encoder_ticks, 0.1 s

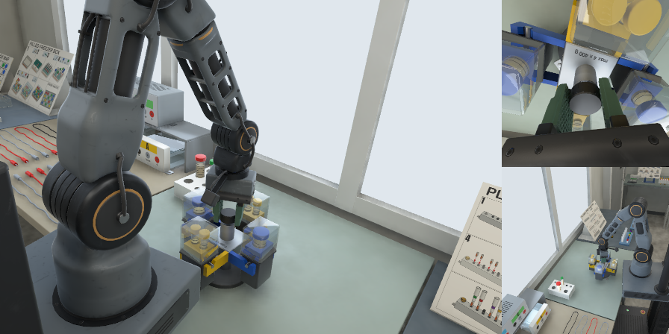R joints 15 7 141 0 32 149, 334 -74 153, 0 0 -100, -27 96 0, 35. Torso joints 589. Base. Camera -266 -369 591, 83 35 -43, 43 -90 9
2220,2133,3652,2046,2407,3747,35,589,0,0,2048

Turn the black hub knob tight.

2220,2133,3652,2046,2407,3941,45,589,0,0,2048
